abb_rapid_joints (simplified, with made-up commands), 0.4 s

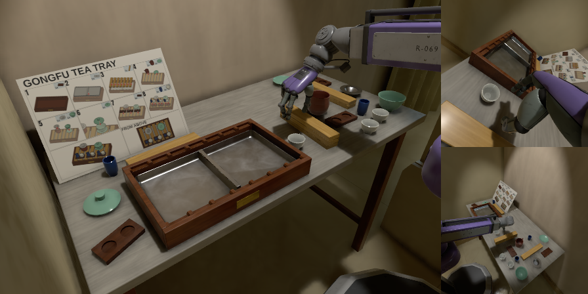R joints 12 78 30 39 -81 -98, 548 8 99, 1 2 -100, 20 98 2, 57, tips 15 11 122, 24 84 123, 6 84 123, -9 31 78, -18 33 69. Torso joints 683. Base. Camera 55 735 575, 62 -53 -58, -66 -75 -3
MoveAbsJ [12.4,78.2,29.8,38.6,-80.9,-98.1], v10, fine, tool0;
g_MoveTo 57.5;
Set_thumb [14.8,11.4,121.8];
Set_index [23.8,83.8,122.9];
Set_middle [6.4,83.9,123.0];
Set_ring [-9.0,31.1,77.8];
Set_little [-18.4,32.7,69.5];
Set_torso [682.6];
Set_base [0.0,0.0,0.0];

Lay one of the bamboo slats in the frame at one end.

MoveAbsJ [19.9,77.8,45.5,37.0,-84.4,-103.0], v200, fine, tool0;
g_MoveTo 57.3;
Set_thumb [14.8,11.5,121.7];
Set_index [23.7,83.4,122.8];
Set_middle [6.4,83.6,122.9];
Set_ring [-9.2,31.1,77.6];
Set_little [-18.1,32.8,69.8];
